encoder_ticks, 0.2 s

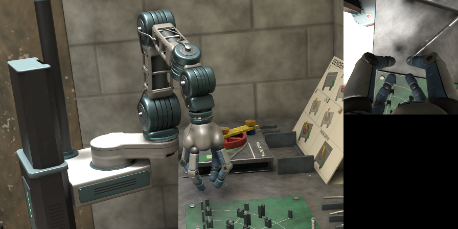R joints 36 58 2 118 -1 58 -34, 180 -420 51, 1 -3 -100, 52 -85 3, 40, tips 0 -30 157, 31 0 158, 0 29 158, -30 0 157. Torso joints 516. Base. Camera -377 -1489 572, 39 88 -27, 90 -43 -9
2458,2704,2073,3393,2033,2705,1659,40,0,-30,157,31,0,158,0,29,158,-30,0,157,516,0,0,2048

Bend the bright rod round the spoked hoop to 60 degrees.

2454,2760,2004,3475,2038,2709,1636,40,0,-29,157,30,0,157,0,29,158,-30,0,157,516,0,0,2048
